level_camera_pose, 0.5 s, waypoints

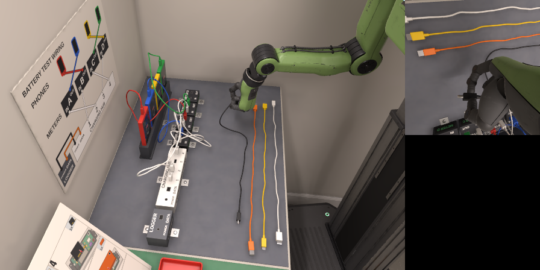R 96 736 858, -59 58 55, 24 79 -57, 0, tips 17 35 106, 26 55 108, 7 45 62, -10 43 56. Base. Camera 824, 0 73 69, 100 0 0
R524684464441558555524579443000t500500500i500500500m500500500r500500500 B500500500

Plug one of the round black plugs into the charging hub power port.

R525682457436555554507573432000t503509495i495492494r500501499
